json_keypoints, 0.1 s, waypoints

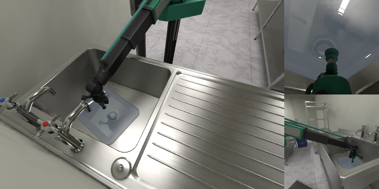R 468 -644 69, 0 0 -100, -99 14 0, 40. Camera 966 -541 763, -58 18 -79, 34 94 -4
{"arm": {"points": [468.8, -643.5, 188.9, 497.9, -648.0, 68.8, 438.5, -639.5, 69.0]}}

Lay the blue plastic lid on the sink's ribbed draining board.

{"arm": {"points": [471.6, -641.7, 150.9, 500.6, -646.7, 30.8, 441.2, -638.2, 31.0]}}
